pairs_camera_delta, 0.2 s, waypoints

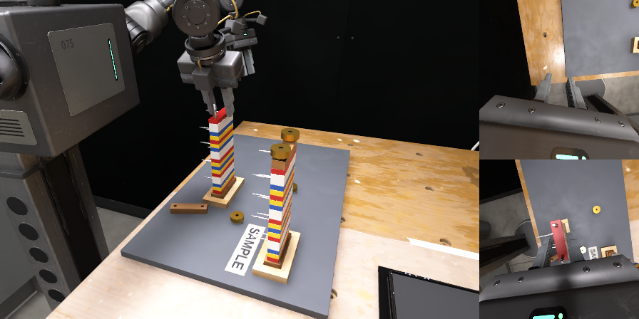R -39 -106 633, 14 65 75, 93 17 -32, 29. L 25 -283 976, 24 92 30, -62 38 -69, 29. Base. Camera 436, -1 -88 -48

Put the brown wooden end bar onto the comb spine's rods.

R: position x=+0 y=-16 z=-8 rotation rx=+0.0 ry=+0.0 rz=+0.0 | L: position x=+0 y=+0 z=+0 | base forward=+0 left=+0 turn_left=+0.0
